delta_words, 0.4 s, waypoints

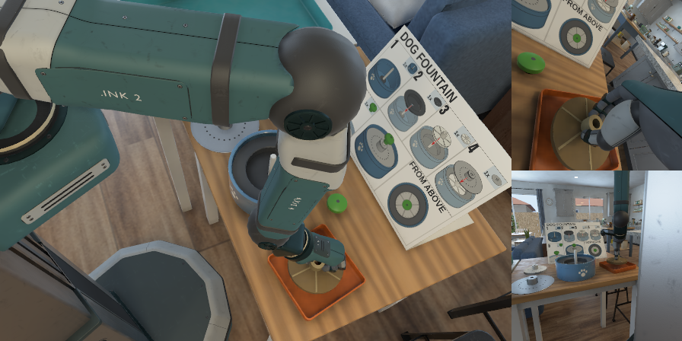R 159 853 253, 0 100 0, 99 0 -12, 22, tips 16 26 124, 21 63 125, 4 63 125. Base. Camera 921, 3 88 48, 100 -3 0

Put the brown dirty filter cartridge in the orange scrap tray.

R down 12 tipaway 0 close 15t502517495i500489496m500494498
